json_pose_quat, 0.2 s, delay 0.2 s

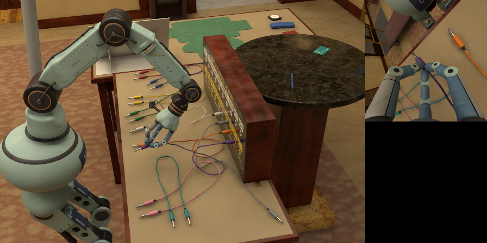R 337 -122 77, -65 -15 -75, 71 24 -66, 6, tips 0 -16 147, 9 1 145, -9 1 145. Base. Camera 280 -1403 1085, 11 80 -58, 98 -17 -4
{"arm": {"position": [0.337, -0.122, 0.077], "rotation": [0.233, -0.556, -0.751, 0.269], "gripper": 0.006, "thumb": [0.000, -0.016, 0.147], "index": [0.009, 0.001, 0.145], "middle": [-0.009, 0.001, 0.145]}, "base": [0.000, 0.000, 0.000]}

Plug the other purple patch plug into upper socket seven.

{"arm": {"position": [0.364, -0.107, 0.129], "rotation": [0.212, -0.292, -0.880, 0.310], "gripper": 0.000, "thumb": [0.000, -0.015, 0.147], "index": [-0.006, -0.001, 0.137], "middle": [0.006, -0.001, 0.136]}}
